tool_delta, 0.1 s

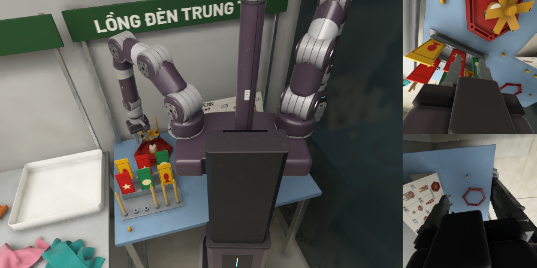R 421 757 910, 0 100 0, 34 0 -94, 94. L -330 925 949, 0 100 0, 87 0 49, 36. Base. Camera 1140, -3 69 72, 100 5 0

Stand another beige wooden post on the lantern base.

R500500500500500500500 L447489497499500483500
